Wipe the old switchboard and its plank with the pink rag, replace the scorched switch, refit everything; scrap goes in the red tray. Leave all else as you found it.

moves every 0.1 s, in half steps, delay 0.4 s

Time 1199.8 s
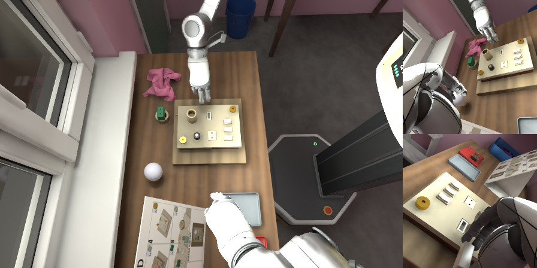C568 R500689362500600501503501400034t514526634i526576635m506576635r489547560e541581432 L513645255500600500551500414074t509510633i516388634m506453580r489457571e581543190

Rt501524493m500489497
Rt500521494i499490497m500491497
Rt500517496i499492498m500493498
Rt500517496
Rt500517496
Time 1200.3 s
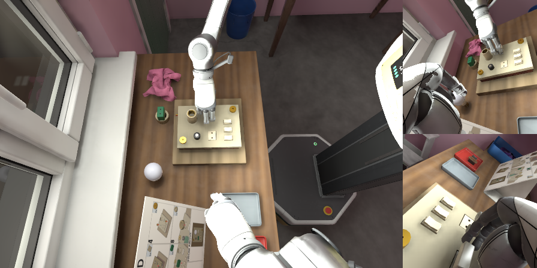C568 R503693348500600501501501400034t514526634i526576635m506576635r489547560e537584425 L513646255500600500551500414074t509510633i516388634m506453580r489457571e581542190

R501500502t500517496
Rt499517496
Rt499517496
Rt499517496
Rt499517496
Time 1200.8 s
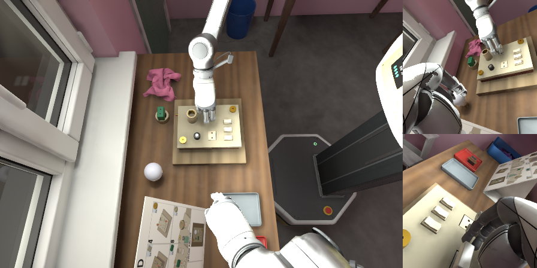C568 R503692349500600501501501400035t514525634i526576635m507576635r489547560e537584426 L513645255500600500551500414074t509510633i516388634m506453580r489457571e581542190

Rt499517496
Rt499517496
Rt499517496
Rt499517496
Rt499517496
Rt499517496
Rt499517496
Rt499517496
Rt499517496
Rt499517496
Rt499517496
Rt499517496
Rt499517496
Rt499517496
Rt499517496
Rt499517496
Rt499517496
Rt498517496
Rt498517496
Rt498517496
Rt498517496
Rt498517496
Rt498517496
Rt498517496
Rt498517496
Rt498517496
Rt498517496
Rt498517496
Rt498517496
Rt498517496
Rt498517496
Rt498517496
Rt498517496
Rt498517496
Rt498517496
Rt498517496
Rt498517496
R501500502500502500500t498517496
R499502502500504500500t497517496
R500504500498504501500t497517496
R502506499t497517496
R502508501500502500500t497517496
R501508502t497517496
R501510502t497517496
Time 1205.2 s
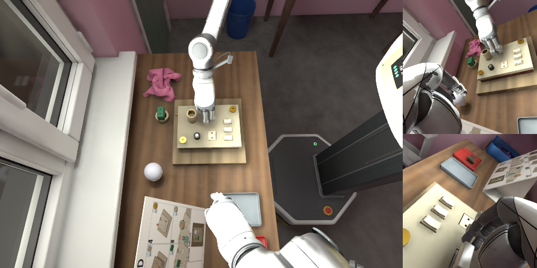C568 R503693349500600501500501400035t514525634i526576635m507576635r489547560e538585426 L513645255500600500551500414074t509510633i516388634m506453580r489457571e581542190

R502512501t498520495i499490498m500491497
R502512501t498522494i498489498m500490497
R502514501t498525492i498488497m500489496
R502516501t498525492
R503518503t498525493
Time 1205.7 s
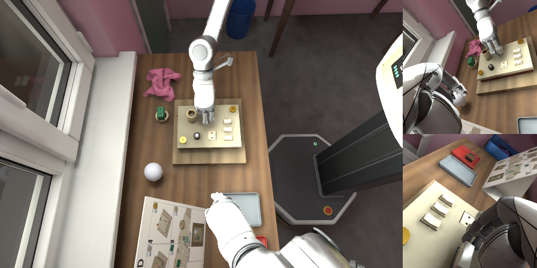C568 R503695349500600500498500400035t514525634i526576635m507576635r489547560e538587426 L513645255500600500551500414074t509510633i516388634m506453580r489457571e581542190

Rt498525493m500490497
R502508501t498525493
R502500501t498525493
R502498501t498525493
Rt498525493
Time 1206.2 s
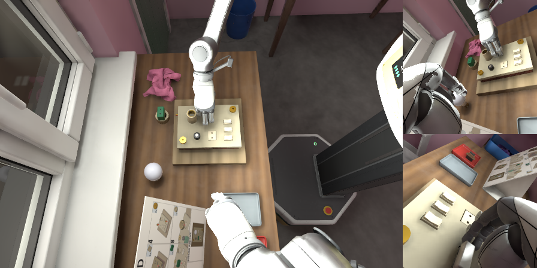C568 R503697349500600500498500400034t515525633i525576635m507576634r489547560e537588426 L513645255500600500551500414074t509510633i516388634m506453580r489457571e580542190

Rt498525493
Rt498525493
Rt498525493
Rt498525493
Rt498525493
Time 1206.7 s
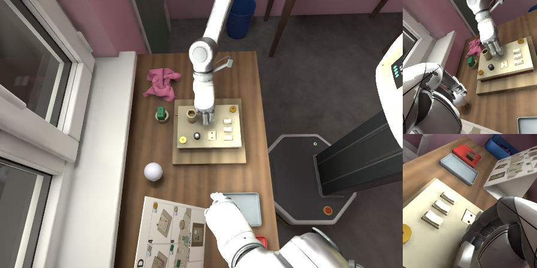C568 R503697349500600500498500400034t514525633i526576635m507576635r489547560e537588426 L513645255500600500551500414074t509510633i516388634m506453580r489457571e581542190

Rt498525493
Rt498525493
Rt498513497i499494499m500495498
Rt500499500i500499500m500499500
Ri500501500m500501500
hold
Rt500500499i500501500m500501500
Rt500499500i500501500m500501500
Rt499495500i500505500m500505500
Rt499493501i500508500m500508500r500498505
Ri500506500r500497507
Rm500503500r500497507
Rt500499500r500499506
Rr500500504
R501474502500504500500t501505500i500497500m499497500r500500503
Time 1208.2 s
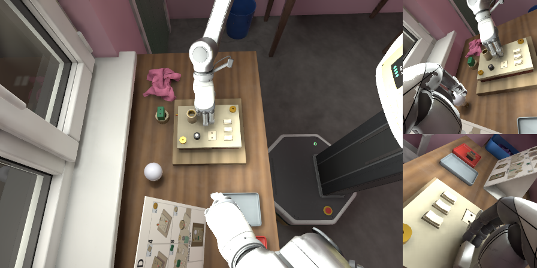C568 R503697349500600500498500400046t513519634i526582635m507582635r489546561e538588426 L513645255500600500551500414074t509510633i516388634m506453580r489457571e581542190

R501434502500510500500i500495500m499495500
R492414502500524500500t501505500
R476424505500542500500t501504500i500496500m500496500
R452452508500556500500i500499500m500499500
R432482509500564500500t501511498i499495499m500495499r500500498
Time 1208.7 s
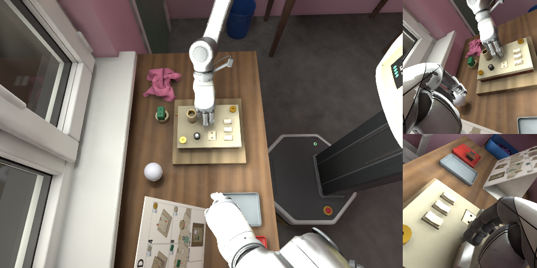C568 R503695349500600500497500400051t513517634i526584635m507585635r489543571e538587426 L513645255500600500551500414074t509510633i516388634m506453580r489457571e581542190

R418504511500568500500t500501500i500499500m500499500r500500501
R412514511501570502500t500507499i500496500m500496500r500500499
R412516511501572502500t499495501i500501501m500501501r500500501
R418514511501572502500
R426512509501570504500i500502500
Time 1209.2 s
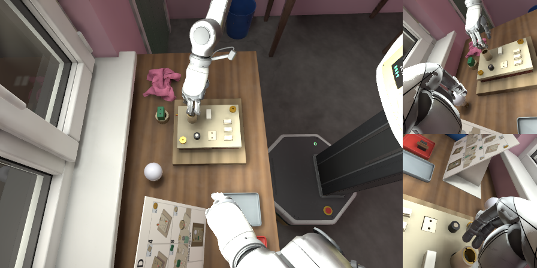C568 R493680350501600500457500410038t514525634i526579635m506579635r489543571e539572427 L513645255500600500551500414074t509510633i516388634m506453580r489457571e581542190

R429512508501570504500e475522443
R436520508501568504500e480538454
R446530507503560503500e482564459
R464530506502542501500e488558474
R485516504502520501500e494536485
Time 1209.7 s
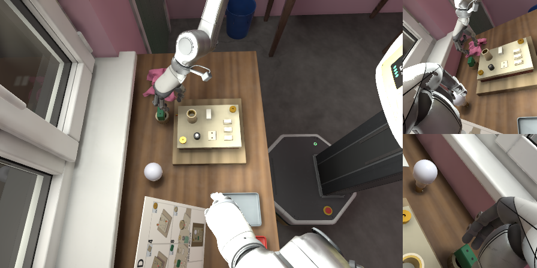C568 R467684353501600499408501461038t514524634i525578635m506578635r489543571e533575413 L513645255500600500551500414074t509510633i516388634m506453580r489457571e581542190

R498504501e496518493
Re498510494
hold
hold
hold
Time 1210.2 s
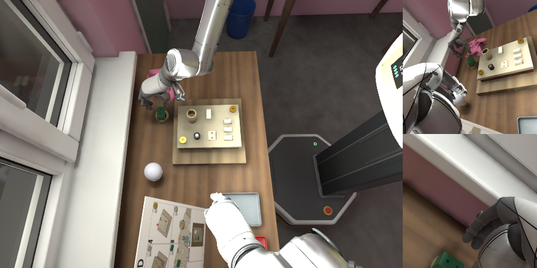C568 R457690354501600500400501499038t514523634i525578635m506578635r489543571e530584408 L513646255500600500551500414074t509510633i516388634m506453580r489457571e581542190

hold
hold
hold
hold
hold
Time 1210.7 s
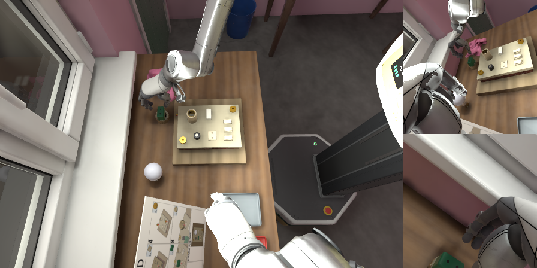C568 R457690354500600500400500499038t514523634i525578635m506578635r489543571e530585408 L513645255500600500551500414074t509510633i516388634m506453580r489457571e581542190

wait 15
R502534501
R505566503499498502500e500566492
R505566503e502562491
R502546501
R502524501
hold
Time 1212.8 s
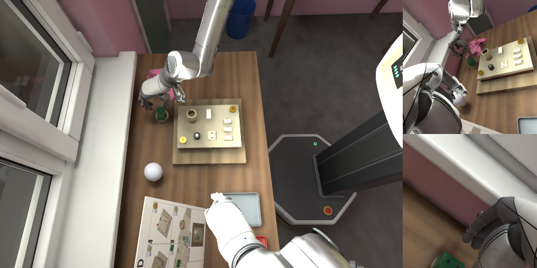C568 R457692354500600501400500499038t514523634i525578635m506578635r489543571e530587407 L513645255500600500551500414074t509510633i516388634m506453580r489457571e581542190

hold
Rt500502500i500499500m500498500
Rt501506500i500495500m500495500
Rt501509500i500492500m500491500
Rt502511500i500490500m500489500
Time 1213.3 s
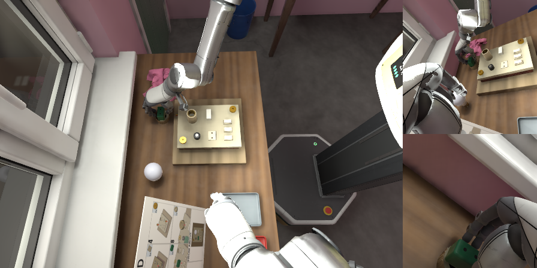C568 R457703354499600500400499498038t514523634i525578635m506578635r489543571e531597406 L513645255500600500551500414074t509510633i516388634m506453580r489457571e581542190

Rt502511500i500489500m500489500
Rt500500499i500497500m500499499
R502500501t501511496i499497498m500496497r500500499
Rt502522492i498493497m500491495r500500497
Rt503529489i498489496m500488494
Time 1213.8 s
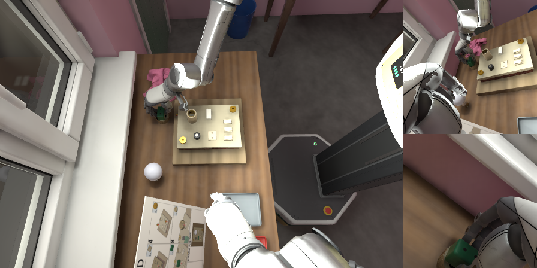C568 R457703354499600500400499498024t515531634i526571635m506570636r489543571e531597406 L513645255500600500551500414074t509510633i516388634m506453580r489457571e581542190

Rt503526490m499487494r500500497
Rt503526491i498487496m499486494r500500497
Rt502526491i498486496r500500497
Rt502526491r500500497
Rt502526491r500501497
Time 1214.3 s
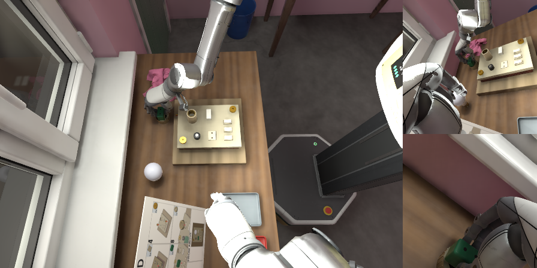C568 R457703354499600500400499498021t516533633i525570635m507569635r489543569e531597406 L513645255500600500551500414074t509510633i516388634m506453580r489457571e581542190

Rt502526490r500501497
R503498503t502526490r500501497
Rt502526490
Rt502526490r500501498
Rt502526490
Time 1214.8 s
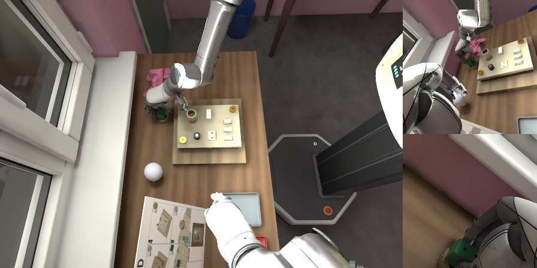C568 R457703354499600500400499498020t516533634i525569635m507569635r489544564e531597406 L513645255500600500551500414074t509510633i516388634m506453580r489457571e581542190

Rt502526491r500502499
Rt502526491
Rt502526490
Rt502526490
Rt502526490
Rt502526491
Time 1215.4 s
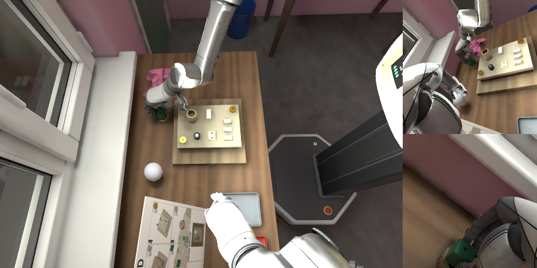C568 R457703354499600500400499498020t516533634i525569635m507569635r489546560e531597407 L513645255500600500551500414074t509510633i516388634m506453580r489457571e581542190

Rt502526491
R502488501t502526491
R502448501t502526490
R504408501t502526490e498422509
R514392498t502526490e500406506
R528398490t502526491e504414507
R553420476t501526491e506434505
R577444463t501526491e507446504
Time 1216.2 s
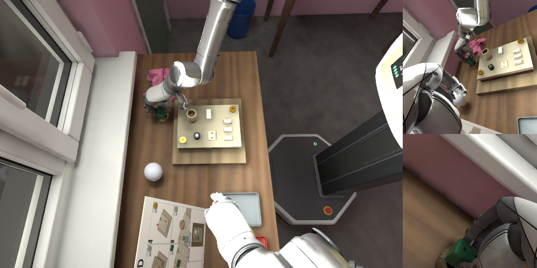C568 R457699354499600500400499498020t516533634i525569635m507569635r489547560e531594408 L513645255500600500551500414074t509510633i516388634m506453580r489457571e581542190

R591460455499502498500t501526491
R596472451t501526491
R597478453t501526490e498482486
R597478453t501526490e496482478
R598480451t501526491e494484471
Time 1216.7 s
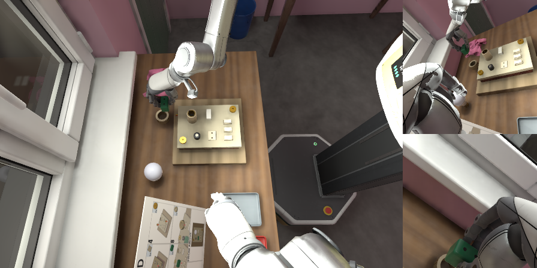C568 R468676349498600500400498498020t516533634i525569635m507569635r489547560e532573412 L513645255500600500551500414074t509510633i516388634m506453580r489457571e581542190

R594490452t501526491e491494461
R582522460t501526491
R564556469t501526491m499487495
R535586486t501526491e484576467
R512592499t501526491
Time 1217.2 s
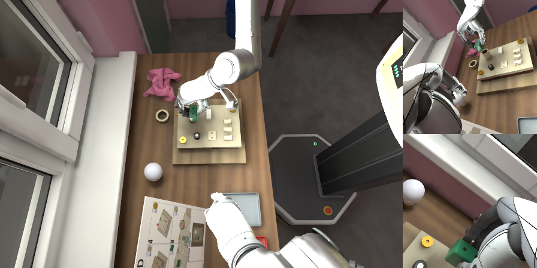C568 R493670336499600499400499499020t516533634i525569635m507569635r489547560e532568408 L513645255500600500551500414074t509510633i516388634m506453580r489457571e580542190

R502556501t501526490
R503518503t501526490
R504498501500500500500t501526490
Rt501526490
Rt501526490
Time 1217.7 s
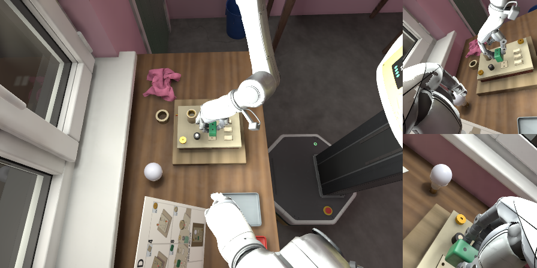C568 R506686329499600500400499499020t516533634i525569635m506569635r489547560e529581400 L513645255500600500551500414074t509510633i516388634m506453580r489457571e580542190

Rt501526490
Rt500526490
Rt500526490
Rt500526491
Rt500526491
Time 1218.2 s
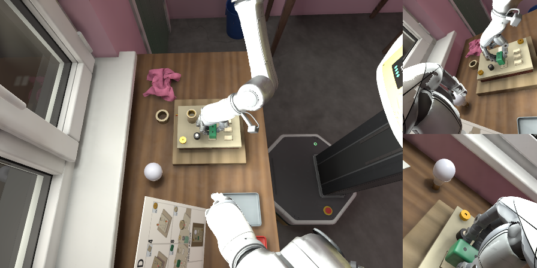C568 R506688329500600500400500499020t516533634i525569635m506569635r489547560e528584400 L513645255500600500551500414074t509510633i516388634m506453580r489457571e580542190

Rt500526491
Rt500526490
Rt500526490
Rt500526490
Rt500526491
Rt500526491
Rt500526491
Rt500526490
Rt500526490
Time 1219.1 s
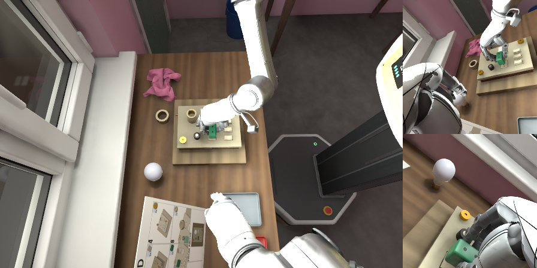C568 R506688329500600500400500499020t516533634i525569635m506569635r489547560e528584400 L513645255500600500551500414074t509510633i516388634m506453580r489457571e580542190

Rt500526490
Rt499526491
Rt499526491
Rt499526491
Rt499526491
Rt499526491
Rt499526491i499487495
Rt499526490
Rt499526491
Rt499526491
Rt499526491
Rt499526491
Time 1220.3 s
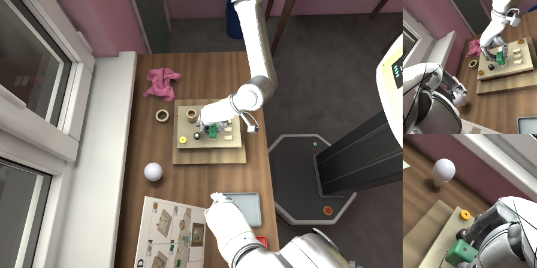C568 R506688329500600500400500499020t516532634i525569635m506569635r489547560e528584400 L513645255500600500551500414074t509510633i516388634m506453580r489457571e580542190

Rt499526490
Rt499526490
Rt499526490
Rt499526491
Rt499526491
Rt499526491
Rt499526491
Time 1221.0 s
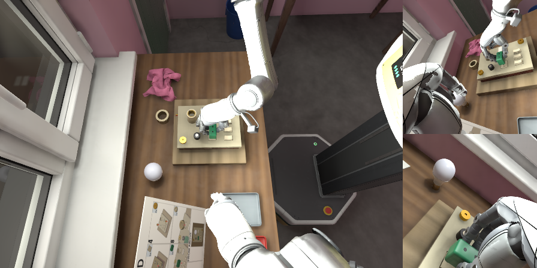C568 R506688329500600500400500499020t516532634i526569635m506569635r489547560e528584400 L513645255500600500551500414074t509510633i516388634m506453580r489457571e580542190

Rt499526491
Rt499526491
Rt499526490
Rt499526490
Rt499526490
Rt498526491
Rt498526491
Rt498526491
Rt498526491
Rt498526491
Rt498526491
Rt498526490
R501502504499498504500t498526490
R501504504498496507500t498526490
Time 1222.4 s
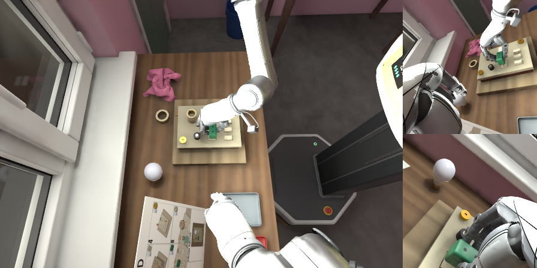C568 R506688329500600500400500499020t516532634i526569635m506569635r489547560e528584400 L513645255500600500551500414074t509510633i516388634m506453580r489457571e580542190

R501508502497496505500t498526491
R501508502t498526491
R502510501t498526491
R502510501t498526491
R502510501t498526491
R501510502t498526491
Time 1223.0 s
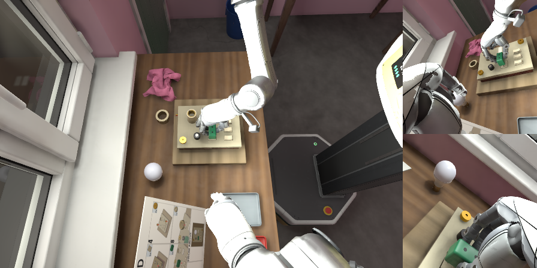C568 R506690329497600499400497496020t516532634i526569635m506569635r489547560e529586401 L513645255500600500551500414074t509510633i516388634m506453580r489457571e580542190

R501512502t498526490
R502512501t498526490
R502512501t498526491e499506496
R503516503t498526491e498510494 Le496504501
R503518503t498526491i498488496m500488495
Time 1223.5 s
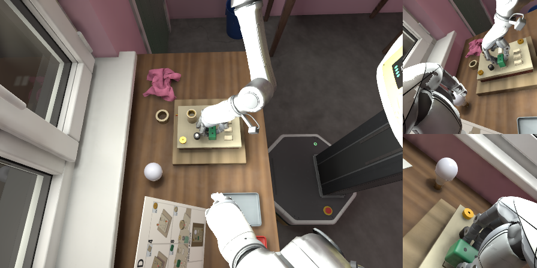C568 R506692329497600499400496497020t516532634i526569635m506568635r489547560e529588401 L513645255500600500551500414074t509510633i516388634m506453580r489457571e580542190

R501518502t498526491
R501512504t498526491
R503504503t498526491
R503500503t498526491
Rt498526491
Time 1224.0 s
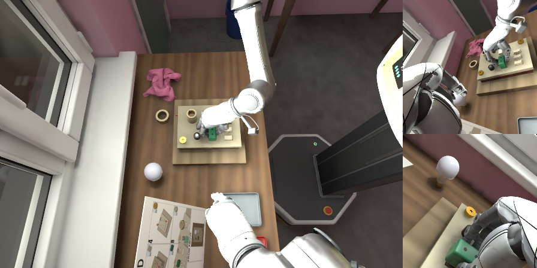C568 R506694329496600499400496496020t516532634i526569635m507568635r489547560e529590400 L513645255500600500551500414074t509510633i516388634m506453580r489457571e580542190

R503500503t498526491
Rt498526491
Rt498526491
Rt498526491
Rt498526491
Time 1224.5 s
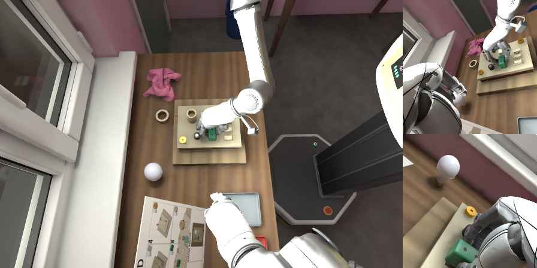C568 R506694329497600499400497496020t516532634i526569635m507569635r489547560e529590400 L513645255500600500551500414074t509510633i516388634m506453580r489457571e580542190

Rt498526491
Rt498526491
Rt498520494i499490498m500490497
Rt499507498i500497499m500497499
Rt500499500i500500499m499500500
Ri500500499m499500500
Rt500499500i499500500m500500499
Rt500499500i500501500m500501499
Rt500497499i500503500m500503499
Rt499493500i500508500m500508500r500499503
Rr500499506
R501498502i500504501
R501490502r500499506
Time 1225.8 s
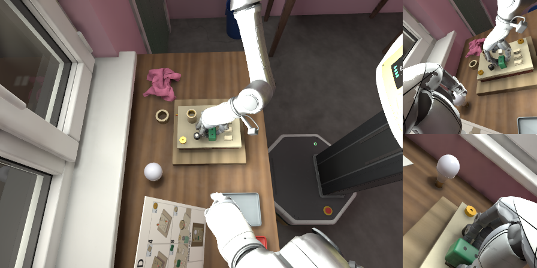C568 R506694329497600499400497497025t515530634i526571635m507571635r489547560e529590401 L513645255500600500551500414074t509510633i516388634m506453580r489457571e580542190

R499454502500496500500t499495500i500504500m500504500r500498505e500460508
R492422507500488500500t499492500i500507500m500507500r500498504e505428517
R462434521500470500500t498490500i500510500m500510500r500499503e513428544
R434466538501450498500t499492500i500508500m500508500e520452563
R414486550501440498500e523470564
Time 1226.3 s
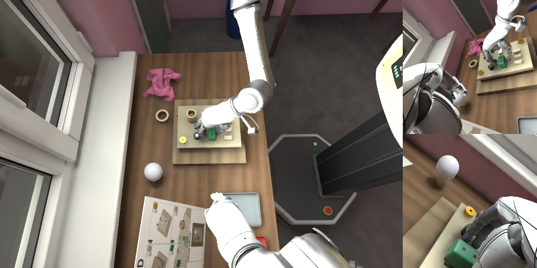C568 R506693329497600499400497496039t514523634i526578636m507579635r489545568e529590401 L513645255500600500551500414074t509510633i516388634m506453580r489457571e581542190

R405492555499438498500e519486553
R404492555499438498500e515494537 Le496504501
R404492555500442500500e507504519
R405494555500444500500
R407496552500446500500
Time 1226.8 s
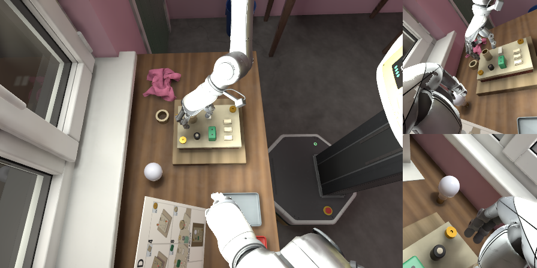C568 R488681338499600499412498453061t512512634i526590635m507590635r489544571e533574415 L513645255500600500551500414074t509510633i516388634m506453580r489457571e580542190

R416520549500448500500
R431548541500452500500
R459576524500462500500
R488588508501472502500
R502558501501486502500
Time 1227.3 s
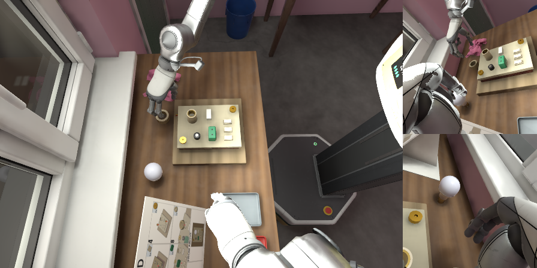C568 R465681350500600500443500418061t512512634i526590635m507590635r489544571e533576415 L513645255500600500551500414074t509510633i516388634m506453580r489457571e581542190

R504518501
hold
hold
hold
hold
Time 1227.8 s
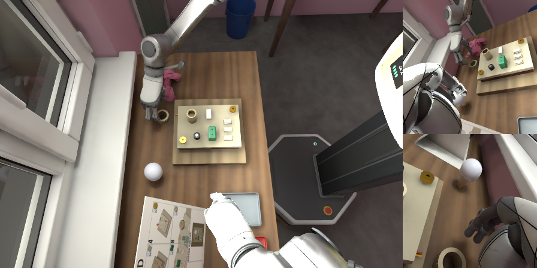C568 R457698355500600500467500406061t512512634i526590635m507590635r489544571e531600405 L513645255500600500551500414074t509510633i516388634m506453580r489457571e581542190

hold
hold
hold
hold
hold
